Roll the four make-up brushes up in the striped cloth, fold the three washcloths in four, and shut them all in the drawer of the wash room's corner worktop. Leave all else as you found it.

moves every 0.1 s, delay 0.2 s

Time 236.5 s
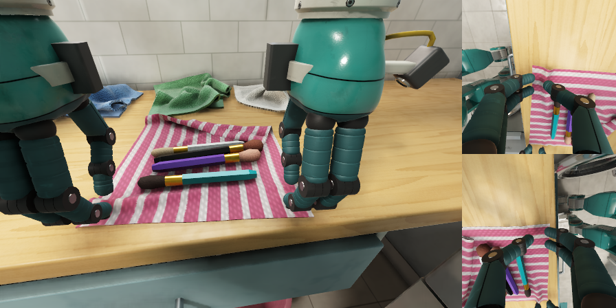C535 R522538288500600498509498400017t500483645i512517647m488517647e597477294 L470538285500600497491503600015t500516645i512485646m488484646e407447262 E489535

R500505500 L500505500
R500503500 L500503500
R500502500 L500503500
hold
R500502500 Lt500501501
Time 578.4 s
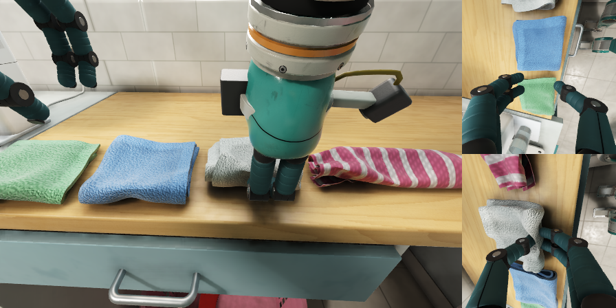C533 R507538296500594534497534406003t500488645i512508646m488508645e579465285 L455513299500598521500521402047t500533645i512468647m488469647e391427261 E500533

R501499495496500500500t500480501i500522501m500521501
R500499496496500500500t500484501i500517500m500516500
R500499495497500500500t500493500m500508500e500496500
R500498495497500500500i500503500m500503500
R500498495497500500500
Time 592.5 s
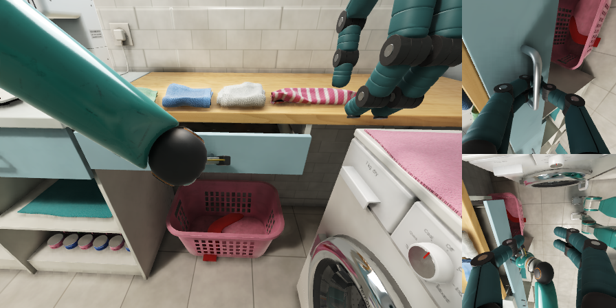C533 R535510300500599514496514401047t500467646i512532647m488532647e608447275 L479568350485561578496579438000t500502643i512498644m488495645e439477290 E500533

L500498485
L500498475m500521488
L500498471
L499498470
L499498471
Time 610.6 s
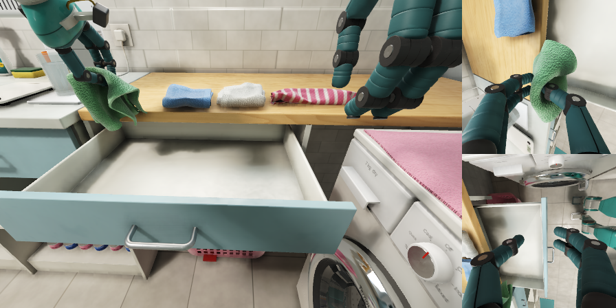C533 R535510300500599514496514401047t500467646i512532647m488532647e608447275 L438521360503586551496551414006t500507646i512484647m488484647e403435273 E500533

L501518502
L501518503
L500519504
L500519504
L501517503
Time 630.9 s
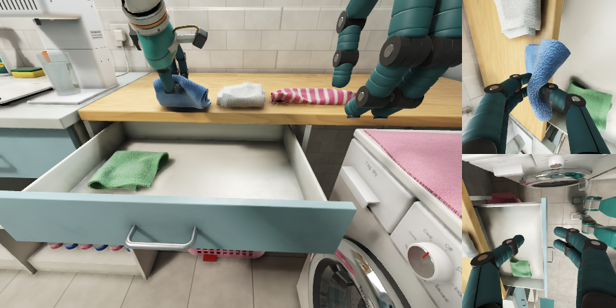C533 R535510300500599514496514401047t500467646i512532647m488532647e608447275 L475525366503581559496559420005t500506646i512483647m488484647e425443286 E500533

L503490490494500500500
L504493488493500500500
L505496486493500500500
L505499485493500501500
L504503484494500501500
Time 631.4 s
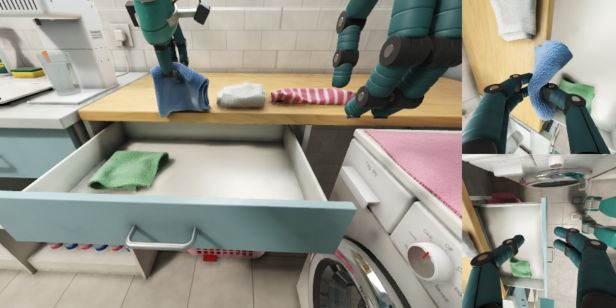C533 R535510300500599514496514401047t500467646i512532647m488532647e608447275 L477519361503587549496549413005t500506646i512484647m488484647e425439285 E500533

L504507483494500500500e502497500
L504511483494499500500
L504514483495500500500
L504516483495500500500
L504516483495500500500
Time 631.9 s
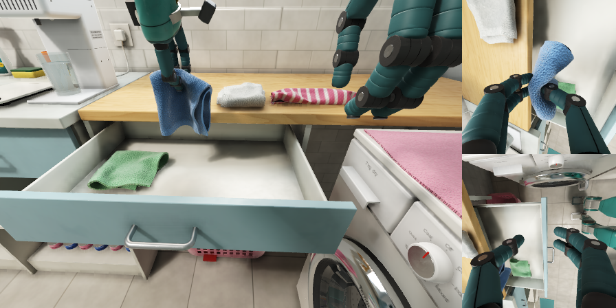C533 R535510300500599514496514401047t500467646i512532647m488532647e608447275 L480521352502592539496539408005t500506646i512484647m488485647e426438285 E500533

L504516483495500500500
L503516484496500500500
L503516485496500500500
L503516487496500500500
L502516488496500500500
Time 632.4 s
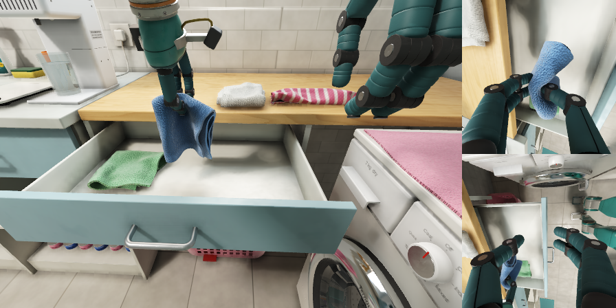C533 R535510300500599514496514401047t500467646i512532647m488532647e608447275 L482530342502595531495531405005t500506646i512484647m488485647e426440286 E500533

L501516489496500500500
L501515490496500501500
L501510493
L500503498
hold
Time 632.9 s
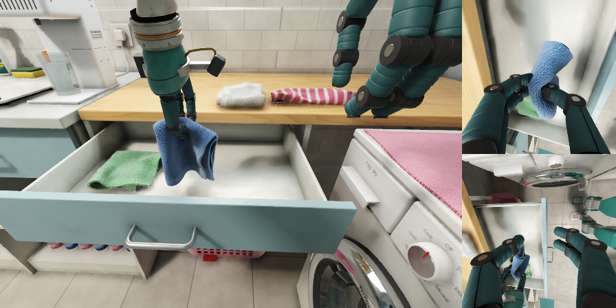C533 R535510300500599514496514401047t500467646i512532647m488532647e608447275 L483539335501597524495524403005t500506646i512484647m488485647e427445287 E500533

hold
hold
hold
L501507495499500500500
L501514491497500500500
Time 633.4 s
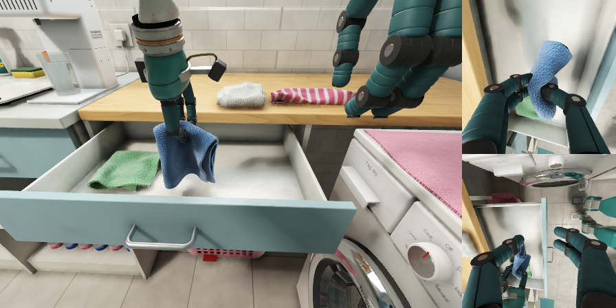C533 R535510300500599514496514401047t500467646i512532647m488532647e608447275 L483539335501597523495523403005t500506646i512484647m488485647e427445287 E500533

L501516491497500500500
L501514495498500500500
L501514498498500500500
L500513501498500500500
L500512504
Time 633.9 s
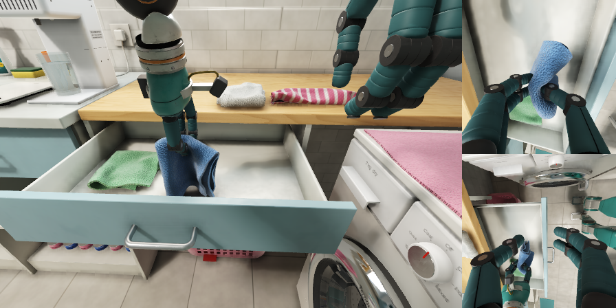C533 R535510300500599514496514401047t500467646i512532647m488532647e608447275 L483546332501598520495520402005t500506646i512484647m488485647e428449288 E500533

L500512506499500500500
L501512506
L501511506499500500500
L500511507
L500511508499500500500e507508502
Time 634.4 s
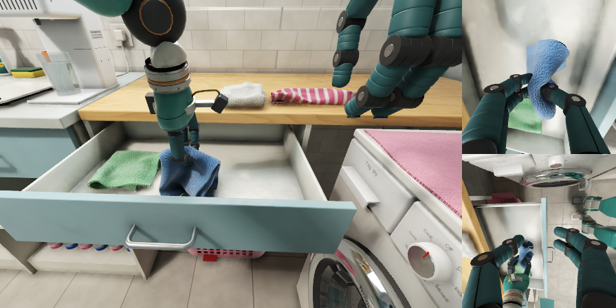C533 R535510300500599514496514401047t500467646i512532647m488532647e608447275 L483553334501599517495517402005t500506646i512484647m488485647e430454289 E500533

L501510508
L500509509
L501507510
L500507511
L500508510
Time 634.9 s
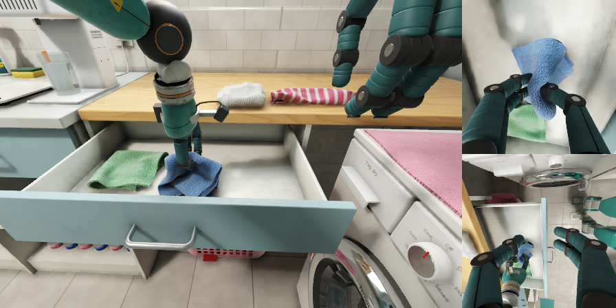C533 R535510300500599514496514401047t500467646i512532647m488532647e608447275 L483558338501599515495515401005t500506646i512484647m488485647e433460290 E500533

L500508510
L501507512
L501507511
L501507511
L500506511
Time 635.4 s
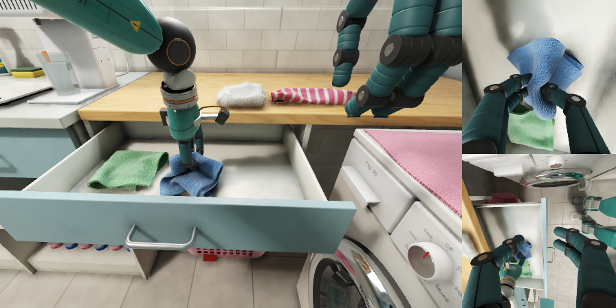C533 R535509300500599514496514401047t500467646i512532647m488532647e608447275 L484562344501599516495516401005t500506646i512484647m488485647e437466291 E500533

L500505511
L501504512
L501504512
L500504511
L500503512
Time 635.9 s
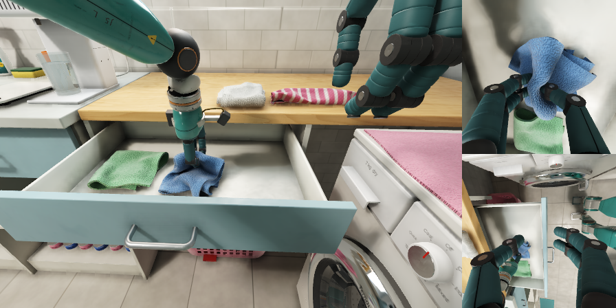C533 R535509300500599514496514401047t500467646i512532647m488532647e608447275 L484565350501599515495515401005t500506646i512484647m488485647e442472291 E500533

L500504511
L500504509
L501503508
L500502506
hold
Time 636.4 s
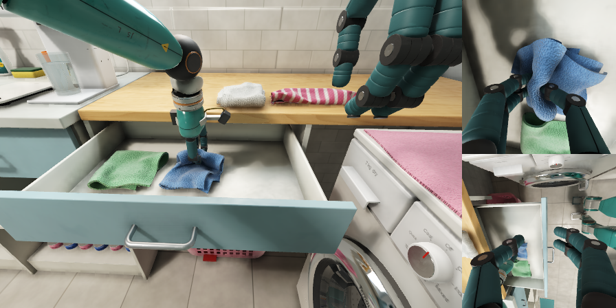C533 R535510300500599514496514401047t500467646i512532647m488532647e608447275 L484567356501599515495515401005t500506646i512484647m488485647e447477290 E500533

hold
hold
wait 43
L500500500
L500498500
L500495499
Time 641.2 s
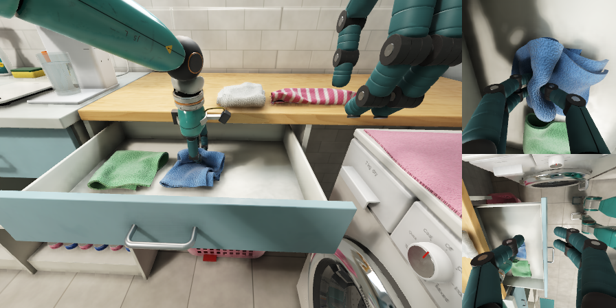C533 R535510300500599514496514401047t500467646i512532647m488532647e608447275 L484568357501599516495516401005t500506646i512484647m488485647e449479290 E500533

L500491497
L500488495
L500485495
L500485494
L500484494
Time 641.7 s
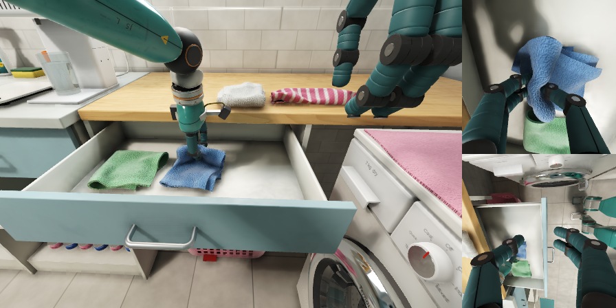C533 R535509300500599514496514401047t500467646i512532647m488532647e608447275 L484565356501599516495516401005t500506646i512484647m488485647e446475290 E500533

L500484493
L500483493
L500484491
L501484491
L500484491499500500500
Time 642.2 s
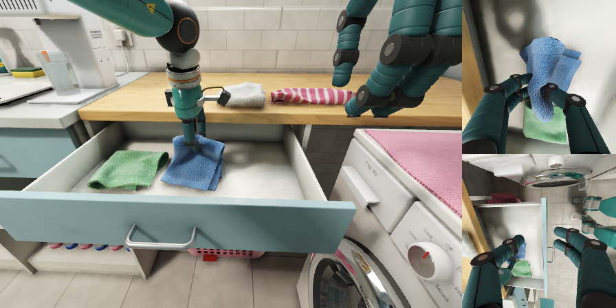C533 R535509300500599514496514401047t500467646i512532647m488532647e608447275 L484555353501599516495516401005t500506646i512484647m488485647e440466291 E500533

L500483490
L500484490
L500485490e494483498
L500487488
L500488487
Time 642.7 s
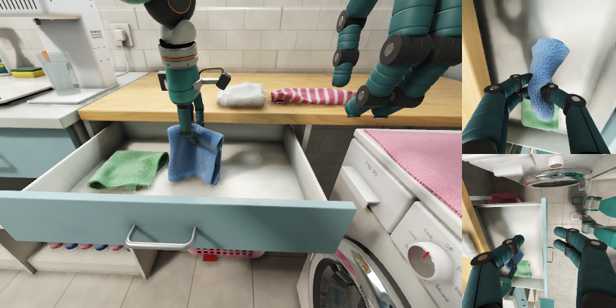C533 R535509300500599514496514401047t500467646i512532647m488532647e608447275 L484546347501599516495516401005t500506646i512484647m488485647e435457290 E500533

L500492485
L500495483
L500497481
L500497481
L501498481
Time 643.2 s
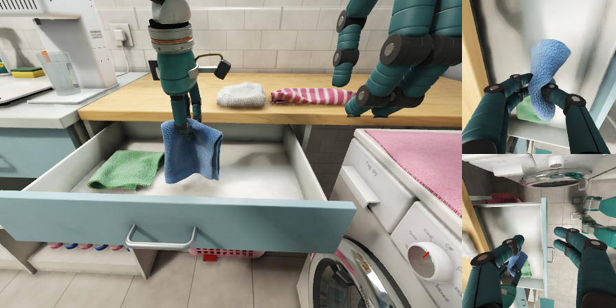C533 R535509300500599514496514401047t500467646i512532647m488532647e608447275 L484541339501599515495515401005t500506646i512484647m488485647e431450289 E500533

L500498481
L500498481
L500498482
L500499485
L500499488
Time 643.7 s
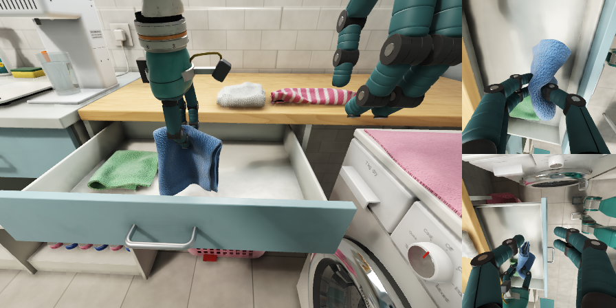C533 R535509300500599514496514401047t500467646i512532647m488532647e608447275 L484539330501599516495516401005t500506646i512484647m488485647e427445287 E500533

L500499492
L500499496
hold
hold
hold
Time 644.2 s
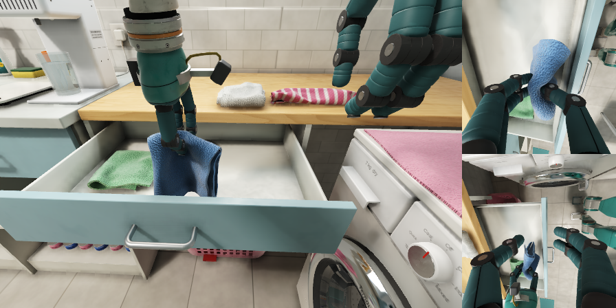C533 R535509300500599514496514401047t500467646i512532647m488532647e608447275 L484539323501599515495515401005t500506646i512484647m488485647e426443286 E500533

hold
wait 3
L500498499e502496499
L500496499
L501490498
L500485497499500500500
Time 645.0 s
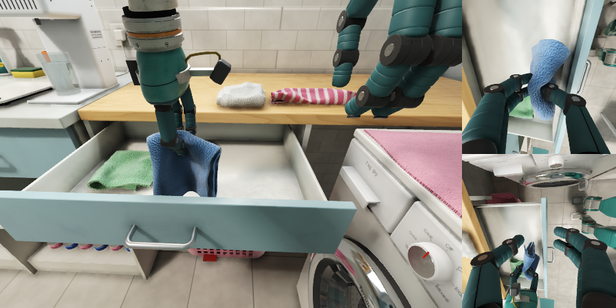C533 R535509300500599514496514401047t500467646i512532647m488532647e608447275 L484538323501599515495515401005t500506646i512484647m488485647e426442286 E500533

L500478496
L500475495498500500500
L500474495
L500475494498500500500
L500478490
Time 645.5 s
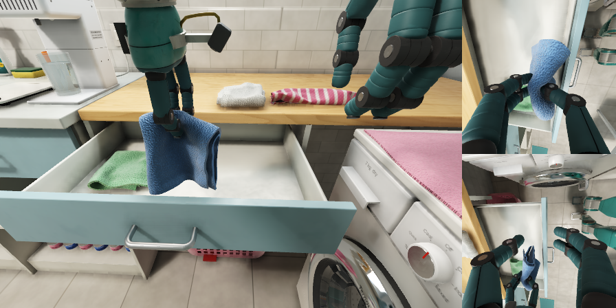C533 R535510300500599514496514401047t500467646i512532647m488532647e608447275 L484528321501599514495514401005t500506646i512484647m488485647e424437284 E500533

L500482486498500500500
L500488481498500500500e497487494
L500492477497500500500
L500495474497500500500
L500495474498500500500
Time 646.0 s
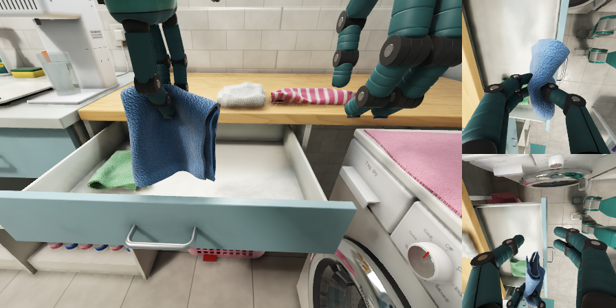C533 R535510300500599514496514401047t500467646i512532647m488532647e608447275 L484518313501599510495510401005t500507646i512484647m488485647e421430281 E500533

L500496473497500501500
L501498474497500501500
L500502478497500500500
L500506482497500500500
L500511487497500500500
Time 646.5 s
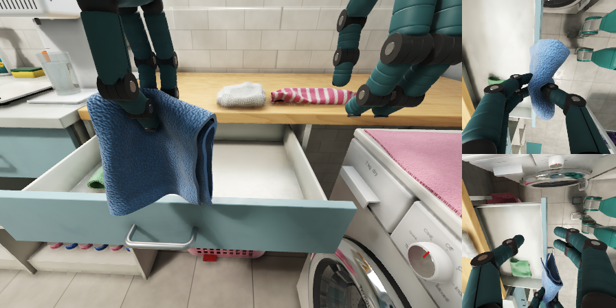C533 R535509300500599514496514401047t500467646i512532647m488532647e608447275 L484516299500600506495506400005t500507646i512484647m488485647e419426278 E500533

L500515491497500500500e503505503
L500517493497500500500e504506504
L500518494497500500500
L500519496497500500500
L500516500497500500500
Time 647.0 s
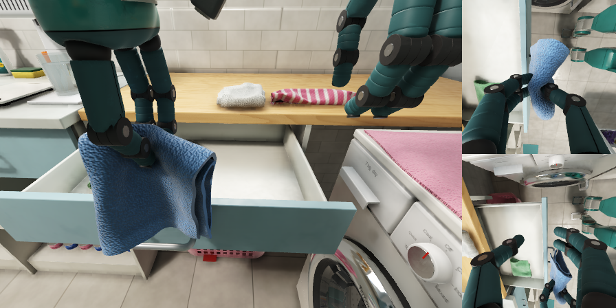C533 R535510300500599514496514401047t500467646i512532647m488532647e608447275 L484523293500600501495501400005t500507646i512484647m488485647e419429279 E500533

L500513505
L500511509498500500500
L500510513497500500500
L500509515
L500509515498500500500
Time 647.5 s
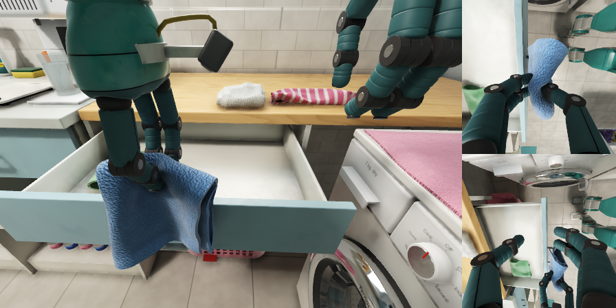C533 R535510300500599514496514401047t500467646i512532647m488532647e608447275 L484531295500600496495496400005t500507646i512484647m488485647e421435282 E500533

L500509515498500500500
L500509516498500500500
L500508515498500500500
L500505508
hold
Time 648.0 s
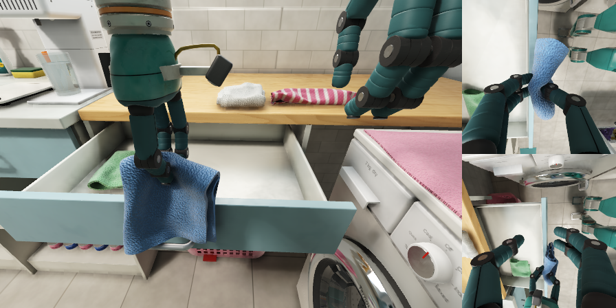C533 R535510300500599514496514401047t500467646i512532647m488532647e608447275 L484536303500600491495491400005t500507646i512484647m488485647e423441285 E500533

L500500500
hold
hold
hold
L500504507499500500500
L500508513498500500500
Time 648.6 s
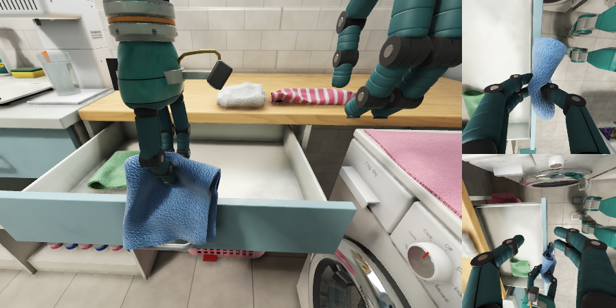C533 R535510300500599514496514401047t500467646i512532647m488532647e608447275 L484537304500600491495491401005t500507646i512484647m488485647e423443286 E500533

L500510515498500500500
L500510514498500500500e508508504
L500510512
L500511511499500500500
L500511510
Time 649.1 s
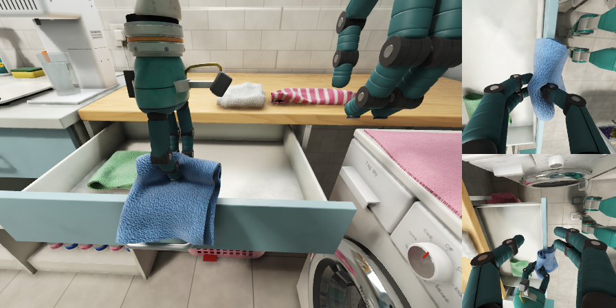C533 R535510300500599514496514401047t500467646i512532647m488532647e608447275 L484542311500599487495487401005t500507646i512484647m488485647e426447287 E500533

L500511510499500500500
L500512510
L500512511
L500512510499500500500
L500512510
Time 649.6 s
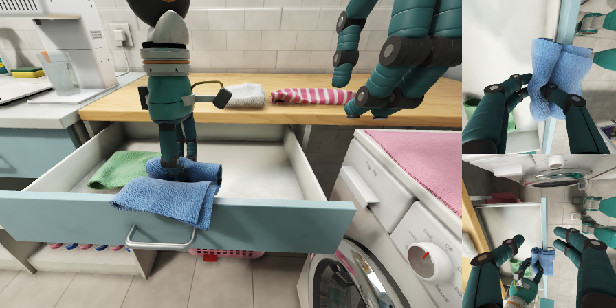C533 R535510300500599514496514401047t500467646i512532647m488532647e608447275 L484548316500599486495486401005t500507646i512484647m488485647e429453289 E500533

L500511509
L500511508
L500511508
L500512507
L500511507
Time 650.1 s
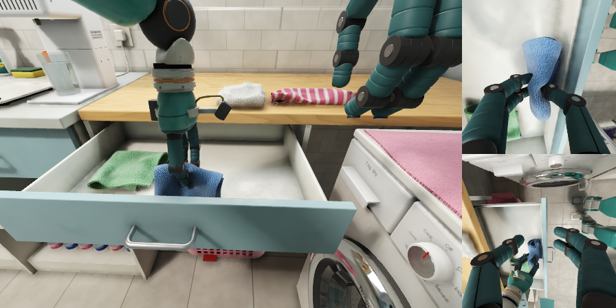C533 R535510300500599514496514401047t500467646i512532647m488532647e608447275 L484554322500599485495485401005t500507646i512484647m488485647e433460290 E500533

L500511507
L500511507
L500510508
L500509508
L500508509501500500500
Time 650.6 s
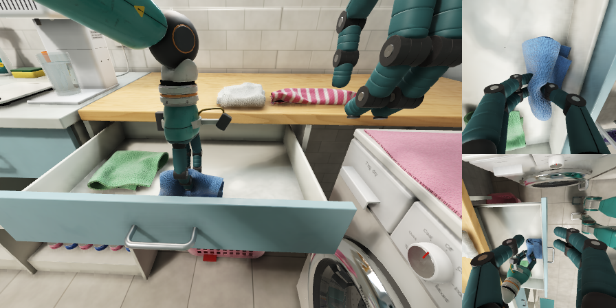C533 R535510300500599514496514401047t500467646i512532647m488532647e608447275 L484561326500599485495485401005t500507646i512484647m488485647e436466291 E500533

L500506511503500500500
L500505512503500500500
L500505512502500500500
L500505511502500500500
L500504509503500500500
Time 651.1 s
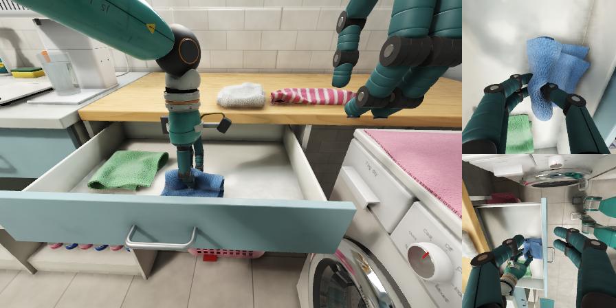C533 R535510300500599514496514401047t500467646i512532647m488532647e608447275 L484564331500599488495488401005t500507646i512484647m488485647e439470291 E500533

L500503508
L500502506501500500500
L500501503
hold
L500501500
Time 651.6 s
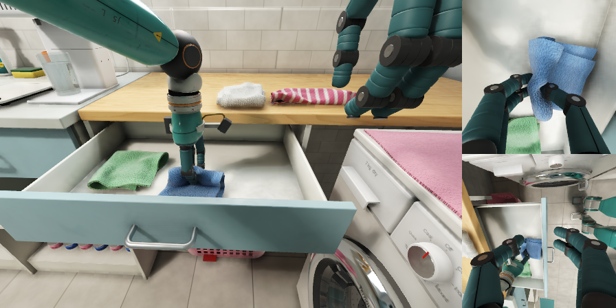C533 R535510300500599514496514401047t500467646i512532647m488532647e608447275 L484566336500600491495491401005t500507646i512484647m488485647e442473291 E500533

hold
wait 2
L500500501501500500500
L500500503502500500500
L500500507503500500500
L500501511504500500500
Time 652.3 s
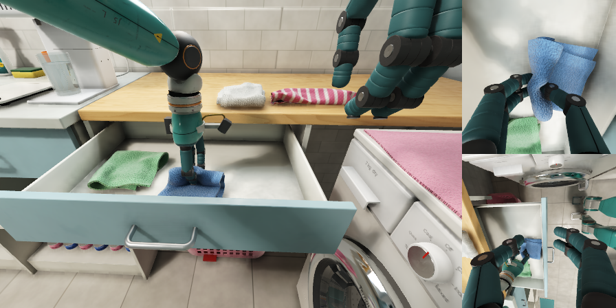C533 R535510300500599514496514401047t500467646i512532647m488532647e608447275 L484566336500600491495491401005t500507646i512484647m488485647e442473291 E500533

L500502515505500500500
L500502516506500500500
L501502516506500500500
L501502516506500500500
L500501516506500499500
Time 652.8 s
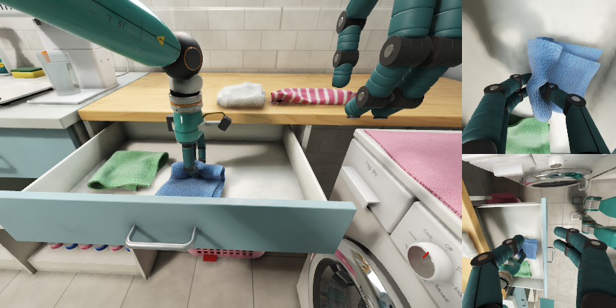C533 R535510300500599514496514401047t500467646i512532647m488532647e608447275 L484567343500600499495499400005t500506646i512484647m488485647e444474290 E500533

L500501515506500499500
L501501514506500500500
L501501515507500500500
L501500515507500500500
L500501514506500500500
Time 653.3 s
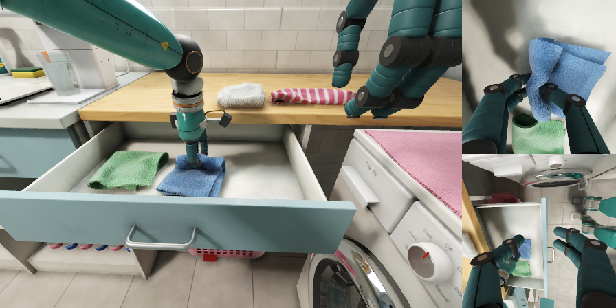C533 R535510300500599514496514401047t500467646i512532647m488532647e608447275 L485568351501599510495510401005t500506646i512484647m488485647e446476290 E500533

L500501513505500500500
L500501511504500500500
L501500508504500500500
L500500505
hold
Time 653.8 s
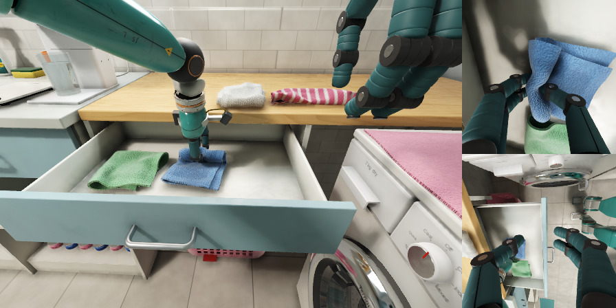C533 R535510300500599514496514401047t500467646i512532647m488532647e608447275 L485568359501598520495520402005t500506646i512484647m488485647e449478290 E500533

L500501500
hold
hold
L500500500504500500500t500486493
L500500500507500500500t500494496i500507497m500507497
L500499501508500499500t500510499i500497499m500497499e492486502
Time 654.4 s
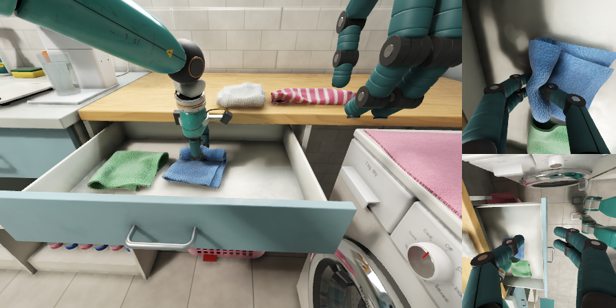C533 R535510300500599514496514401047t500467646i512532647m488532647e608447275 L485568360501598522495522403005t500506646i512484647m488485647e449478290 E500533

L500499502509500499500t500520500i500491499m500490499
L501498502509500500500t500521501i500490500m500489500
L501498501510500500500t500518500i500492500m500491500
L500496502511500499500t500513500i500496500m500496500
L500497502510500499500t500510500i500499500m500499500
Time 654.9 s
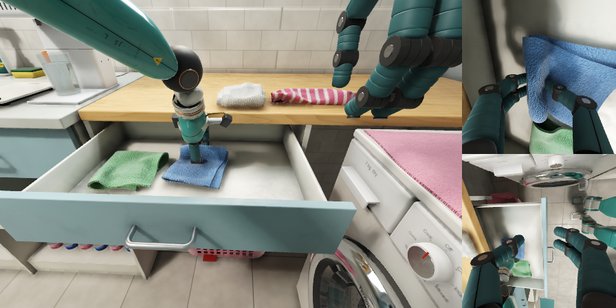C533 R535510300500599514496514401047t500467646i512532647m488532647e608447275 L485567361501593537495537407027t500521645i512477646m488477647e445472291 E500533

L501497502510500499500
L502497502511500500500t500498500i500503499m500503499
L501496503510500500500t500490499i500507499m500507499
L501496503509500499500t500484497i500510497m500510497
L500496503508499499500i500508498
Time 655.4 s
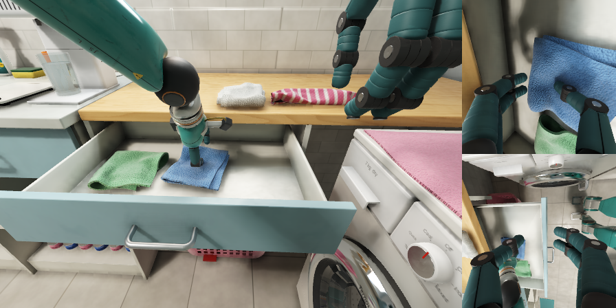C533 R535510300500599514496514401047t500467646i512532647m488532647e608447275 L486565363503583555496555417042t500533645i512474646m488474646e445466291 E500533

L501497503506500500500t500504502i500495501m500495501
L501497502504500500500
L501498501
L500499501
L500500501
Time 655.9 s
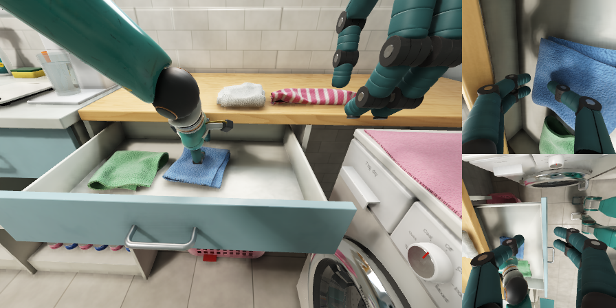C533 R535510300500599514496514401047t500467646i512532647m488532647e608447275 L486563364503576565496565424030t500525645i512477646m488477646e444466291 E500533

hold
hold
R500501502t500496500i500504500m500504500 L500499499
R499501504501500500500t500488500i500512500m500513500 L499497497
R498502508502500500500t500482500i500518500m500518500 L496492493499500500500
R497503514503500500500 L494489489498500500500
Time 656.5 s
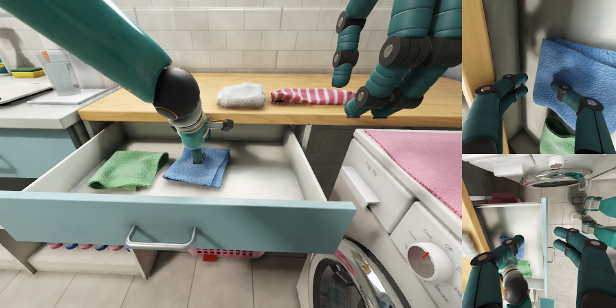C533 R535510300500599514496514401049t500467646i512532647m488532647e608447275 L486563364503575566496566425036t500527646i512474646m488474646e443466291 E500533

R496505519504500499500 L492485486498500500500
R496506523504500499500 L489481485497500500500e488473498
R495505524505500500500 L485477486496500500500
R495505524505500500500m500501500 L482474488495500501500
R494506525505500500500 L479472489494500501500
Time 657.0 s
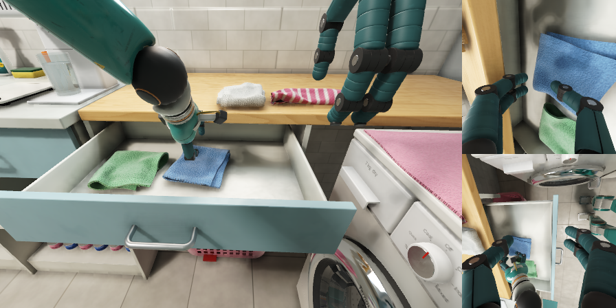C533 R533512309501598519496519402083t500449646i512550647m488550647e605449277 L482556358503577563496563423036t500527646i512474646m488474646e438457291 E500533

R494506525505501500500 L478471490494500500500e472475489
R495506525506501499500 L477471490495500500500
R494506525506500499500 L476471491495500500500
R492507525506500500500 L477472492494500500500e479476486
R492509525507500500500 L477474492493500501500e475485485
